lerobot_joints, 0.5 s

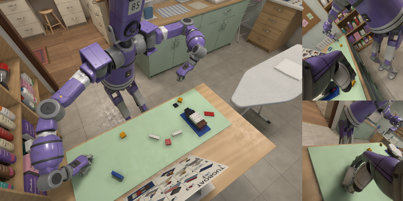R joints 87 81 -88 54 126 -96 -140, 309 -554 887, 0 0 -100, -30 95 0, 58, tips 15 9 125, 24 82 125, 7 82 125, -10 40 61. L joints 111 81 -92 123 121 -70 -67, 330 226 1001, 0 0 -100, 21 98 0, 0, tips 21 -44 80, 17 -47 124, 6 -44 75, -10 -40 66. Torso joints 452. Base. Camera 733 -429 1729, -45 42 -79, 71 71 -3
{"right_j1.pos": 87.5, "right_j2.pos": 80.5, "right_j3.pos": -88.0, "right_j4.pos": 54.3, "right_j5.pos": 126.0, "right_j6.pos": -96.0, "right_j7.pos": -139.5, "right_grip.pos": 60, "right_thumb_x.pos": 15.2, "right_thumb_y.pos": 9.5, "right_thumb_z.pos": 124.5, "right_index_x.pos": 24.1, "right_index_y.pos": 81.9, "right_index_z.pos": 125.2, "right_middle_x.pos": 6.7, "right_middle_y.pos": 82.3, "right_middle_z.pos": 125.3, "right_ring_x.pos": -9.8, "right_ring_y.pos": 40.4, "right_ring_z.pos": 60.9, "left_j1.pos": 111.2, "left_j2.pos": 81.1, "left_j3.pos": -91.7, "left_j4.pos": 123.3, "left_j5.pos": 121.2, "left_j6.pos": -70.0, "left_j7.pos": -67.0, "left_grip.pos": 0, "left_thumb_x.pos": 20.8, "left_thumb_y.pos": -44.0, "left_thumb_z.pos": 80.4, "left_index_x.pos": 17.4, "left_index_y.pos": -46.7, "left_index_z.pos": 124.2, "left_middle_x.pos": 5.9, "left_middle_y.pos": -43.5, "left_middle_z.pos": 74.7, "left_ring_x.pos": -10.3, "left_ring_y.pos": -40.3, "left_ring_z.pos": 66.4, "t1.pos": 451.9, "forward.pos": 0.0, "left.pos": 0.0, "turn_left.pos": 0.0}

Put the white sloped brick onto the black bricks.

{"right_j1.pos": 90.0, "right_j2.pos": 85.3, "right_j3.pos": -84.5, "right_j4.pos": 69.4, "right_j5.pos": 125.6, "right_j6.pos": -93.3, "right_j7.pos": -126.0, "right_grip.pos": 45, "right_thumb_x.pos": 17.2, "right_thumb_y.pos": 41.4, "right_thumb_z.pos": 118.5, "right_index_x.pos": 22.7, "right_index_y.pos": 65.8, "right_index_z.pos": 122.7, "right_middle_x.pos": 6.2, "right_middle_y.pos": 66.0, "right_middle_z.pos": 121.4, "right_ring_x.pos": -9.8, "right_ring_y.pos": 41.4, "right_ring_z.pos": 57.3, "left_j1.pos": 111.2, "left_j2.pos": 81.0, "left_j3.pos": -91.7, "left_j4.pos": 123.3, "left_j5.pos": 121.2, "left_j6.pos": -70.0, "left_j7.pos": -67.1, "left_grip.pos": 0, "left_thumb_x.pos": 20.8, "left_thumb_y.pos": -44.2, "left_thumb_z.pos": 80.4, "left_index_x.pos": 17.0, "left_index_y.pos": -48.1, "left_index_z.pos": 124.9, "left_middle_x.pos": 5.8, "left_middle_y.pos": -43.5, "left_middle_z.pos": 74.9, "left_ring_x.pos": -10.3, "left_ring_y.pos": -40.3, "left_ring_z.pos": 66.3, "t1.pos": 451.9, "forward.pos": 0.0, "left.pos": 0.0, "turn_left.pos": 0.0}
